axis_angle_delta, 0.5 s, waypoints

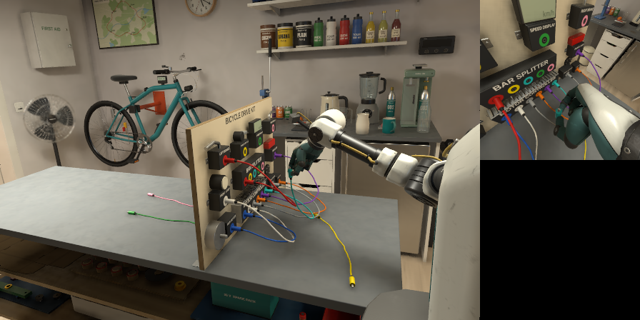R 521 -569 182, 28 39 -88, 60 -79 -15, 1, tips 15 34 108, 18 55 110, 6 45 62, -11 43 56, -22 42 50. Base. Camera 68 391 560, 54 -79 -29, -84 -55 -5

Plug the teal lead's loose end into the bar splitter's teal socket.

position: -2.6 0.7 -4.2; rotation: 0.01 -0.09 1.00 22.0; gripper: 0.0; thumb: 0.1 1.3 -0.8; index: 0.3 -1.4 -0.9; middle: 0.0 0.0 0.0; ring: 0.1 0.0 -0.1; little: 0.0 0.0 -0.1
base: 0.0 0.0 0.0
